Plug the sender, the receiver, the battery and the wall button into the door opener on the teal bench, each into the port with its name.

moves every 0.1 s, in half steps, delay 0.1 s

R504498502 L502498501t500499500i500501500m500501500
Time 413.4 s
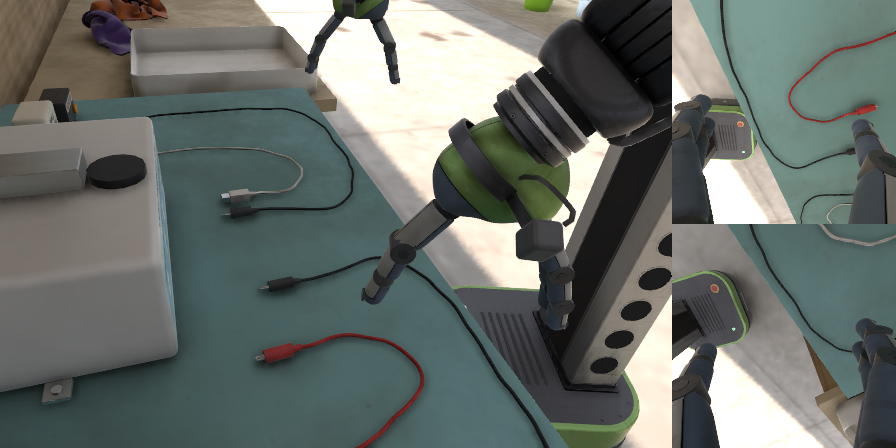C535 R512568464497600498402497519126t500425646i512574647m488574647e574492503 L531568325500600500400500506126t500575645i512426647m488426647e604506391

L504498505499502502500t500491500i500509500m500509500
L505500507496506503500t500488500i500512500m500512500
L509502516492514507500t500489500i500511500m500511500
L514504525485522510500t500489500i500511500m500511500
L519506537481530515500t500489500i500511500m500511500
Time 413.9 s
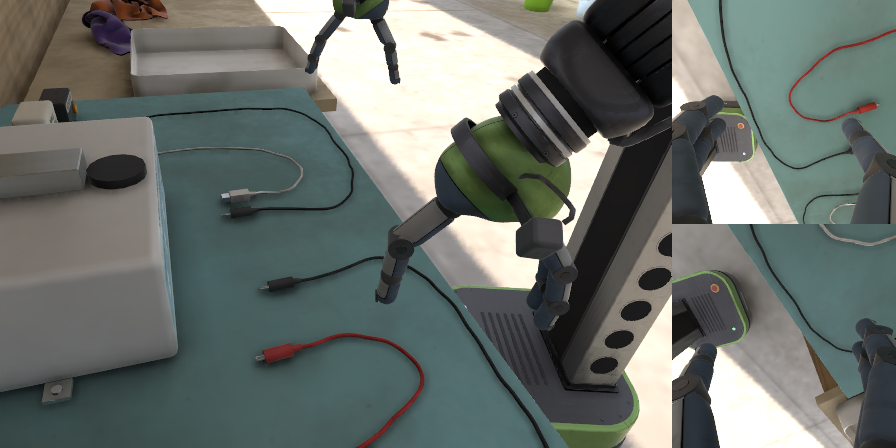C535 R512568464497600498402498519126t500425646i512574647m488574647e574492503 L532569326498600497401498510106t500562646i512439647m488439647e606507394

L520508547477534517500t500489500i500511500m500511500
L520508556475538521500t500489500i500511500m500511500
L522508561475538521500t500489500i500511500m500511500
L522506564475538521500t500489500i500511500m500511500
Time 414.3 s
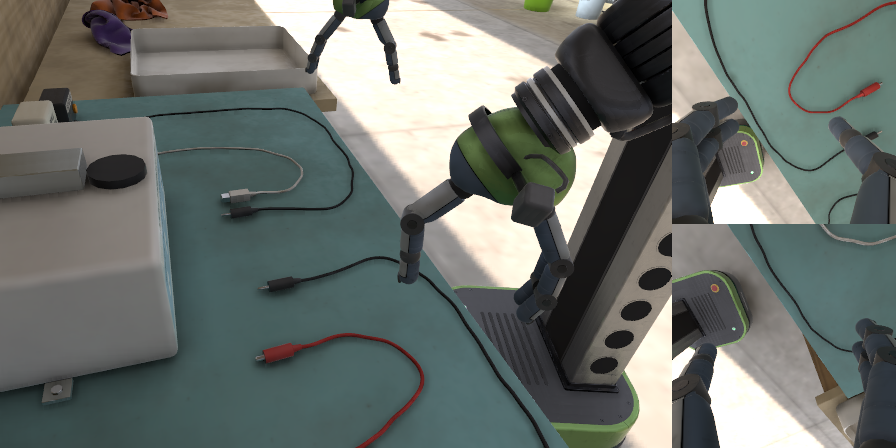C535 R512568464497600498402498519126t500425646i512574647m488574647e574492503 L534570333487598486405491529079t500549646i512452647m488452647e614510404

L524506565475538521500t500489500i500511500m500511500
L524508565475538521500t500489500i500512500m500512500
L527510564475538521500t500488500i500512500m500512500
L528510563475540521500t500488500i500512500m500512500
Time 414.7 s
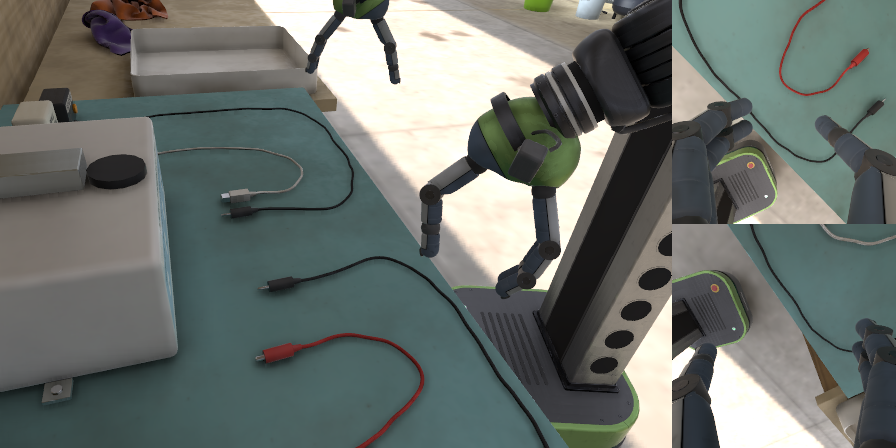C535 R512568464497600498402498519126t500425646i512574647m488574647e574492503 L538571343472593477415487550052t500535646i512466647m488466647e623512415

L529510561473540520500t500488500i500512500m500512500
L528512558473540520500t500487496i500510497m500510497
L526512553473540520500t500496500i500504500m500504500
L525514550474540518500t500490497i500508498m500508498
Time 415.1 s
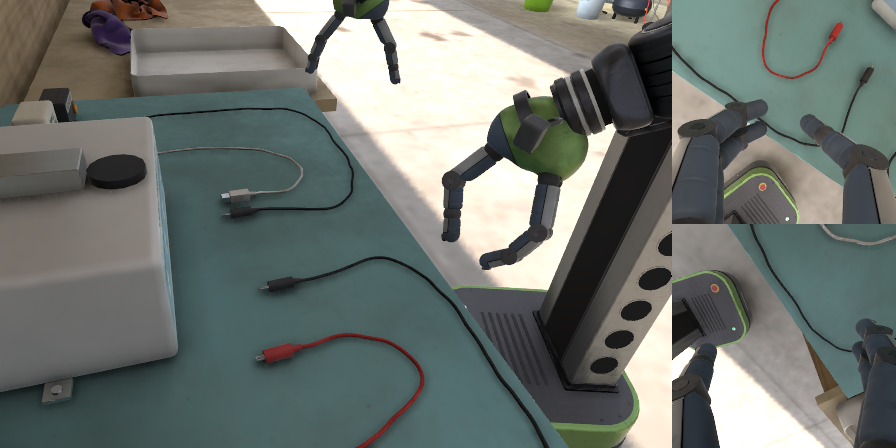C535 R512568464497600498402498519126t500425646i512574647m488574647e574492503 L541573351459587472427487568027t500522645i512478646m488478646e629511422

L523514546474540518500t500479491i500517494m500517494
L523512546473540520500t500495498i500504499m500504499
L520510543473540522500t500509503i500494502m500494502
L519508540475538521500i500490504m500490504
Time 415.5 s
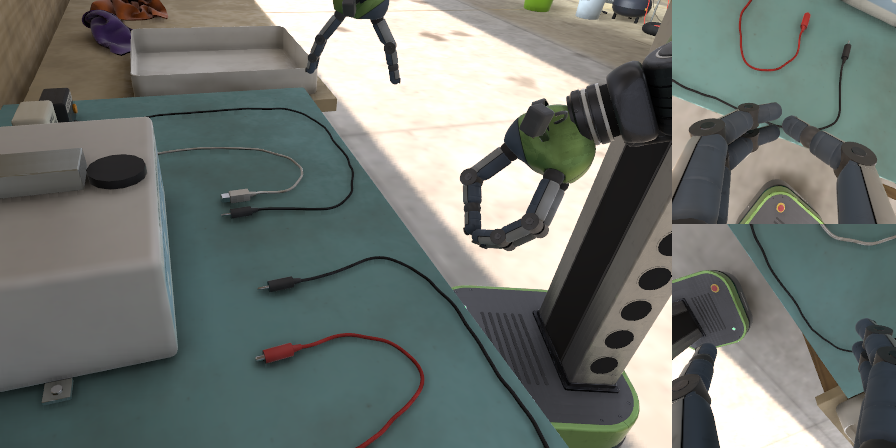C535 R512568464497600498402498519126t500425646i512574647m488574647e574492503 L544575359442576472448492585003t500509641i512489643m488489643e633510430

L515506535478534520500
L512504529483528516500
L507500520487520511500
L505498512t500501501
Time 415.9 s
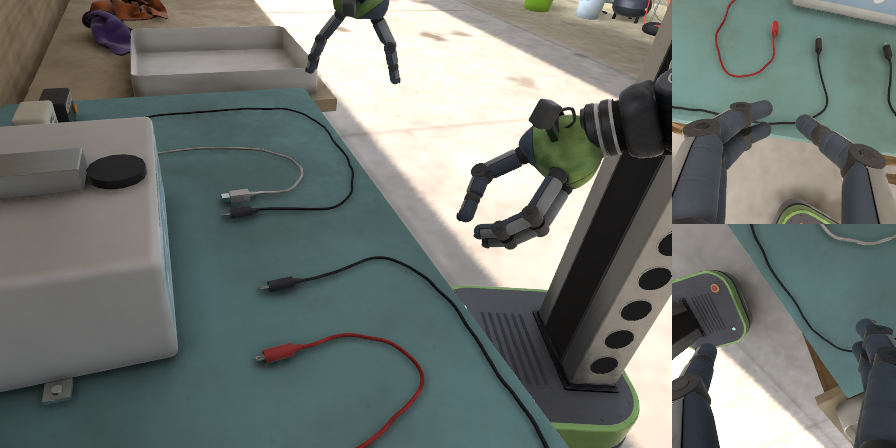C535 R512568464497600498402498519126t500425646i512574647m488574647e574492503 L546576365429566475465498594022t500520645i512481646m488481646e634510432

hold
L503500504499502502500
hold
hold
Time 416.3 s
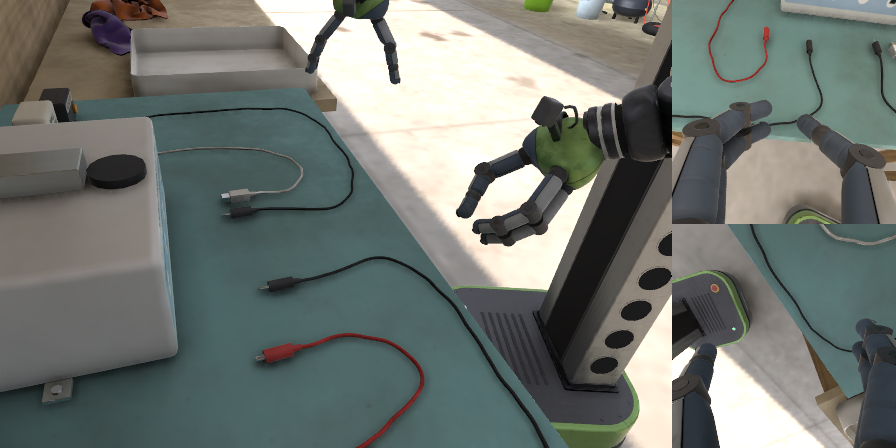C535 R512568464497600498402498519126t500425646i512574647m488574647e574492503 L546576366427564476468500595024t500521646i512480647m488480647e634510432

hold
hold
hold
L504496502
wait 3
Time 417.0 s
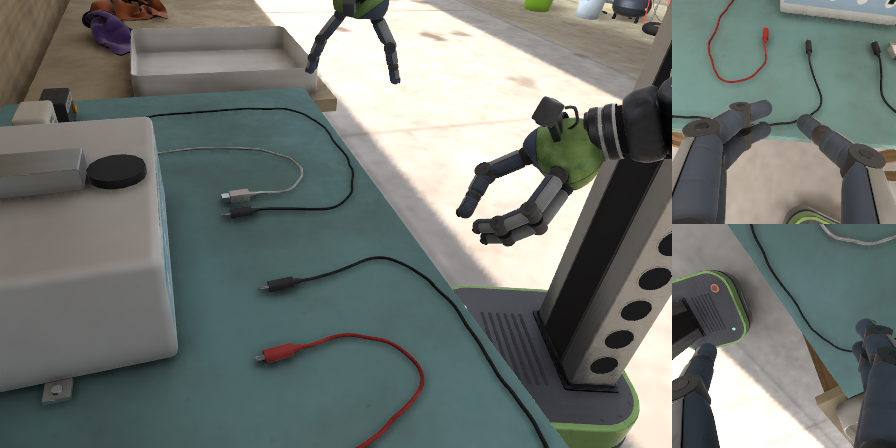C535 R512568464497600498402498519126t500425646i512574647m488574647e574492503 L547576366427564476468500595024t500521646i512480647m488480647e634510432

hold
B503501500
B511503500
B523506501
B535508501
